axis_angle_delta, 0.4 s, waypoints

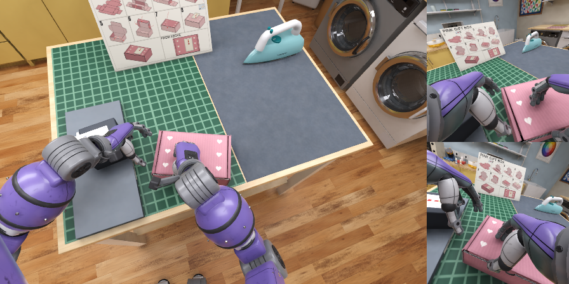R 454 -81 97, 6 28 -96, 98 -18 1, 52, tips 15 13 124, 21 79 125, 4 82 125, -12 89 121. L 507 7 119, -7 -43 -90, -99 10 3, 79, tips 15 0 125, 24 -94 125, 6 -94 125, -10 -40 66. Base. Camera 222 -121 719, 43 -11 -90, -13 -99 6

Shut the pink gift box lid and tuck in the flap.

right position: -0.1 0.1 -1.0; rotation: -0.05 1.00 0.03 3.9; gripper: 5.6; thumb: 0.0 -0.2 0.0; index: 0.0 0.4 0.0; middle: -0.1 0.1 0.0; ring: 0.0 -0.9 0.1
left position: 0.1 0.5 0.9; rotation: 0.25 0.95 -0.21 0.1; gripper: 7.9; index: 0.0 0.0 0.0; middle: 0.0 0.1 0.0; ring: 0.0 0.0 0.0
base: 0.0 0.0 0.0
